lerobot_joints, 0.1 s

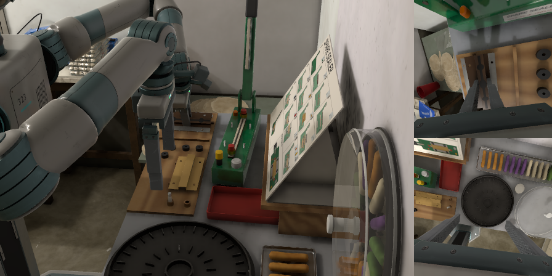R joints 117 47 -89 114 -64 101 -110, 496 -232 292, 0 0 -100, 0 -100 0, 128. L joints 105 56 -119 133 -101 95 -105, 447 380 41, 1 40 -91, -3 -91 -40, 22. Torso joints 664. Base. Camera 689 -1047 870, -10 84 -53, 99 10 -3
{"right_j1.pos": 117.5, "right_j2.pos": 46.8, "right_j3.pos": -89.5, "right_j4.pos": 114.2, "right_j5.pos": -64.2, "right_j6.pos": 100.7, "right_j7.pos": -110.1, "right_grip.pos": 100, "left_j1.pos": 105.5, "left_j2.pos": 55.6, "left_j3.pos": -119.2, "left_j4.pos": 132.9, "left_j5.pos": -101.2, "left_j6.pos": 95.1, "left_j7.pos": -105.1, "left_grip.pos": 17, "t1.pos": 664.2, "forward.pos": 0.0, "left.pos": 0.0, "turn_left.pos": 0.0}

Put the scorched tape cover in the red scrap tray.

{"right_j1.pos": 117.7, "right_j2.pos": 46.8, "right_j3.pos": -89.4, "right_j4.pos": 114.1, "right_j5.pos": -64.0, "right_j6.pos": 100.8, "right_j7.pos": -110.0, "right_grip.pos": 100, "left_j1.pos": 106.2, "left_j2.pos": 52.3, "left_j3.pos": -121.0, "left_j4.pos": 133.6, "left_j5.pos": -101.5, "left_j6.pos": 97.7, "left_j7.pos": -101.3, "left_grip.pos": 16, "t1.pos": 662.6, "forward.pos": 0.0, "left.pos": 0.0, "turn_left.pos": 0.0}
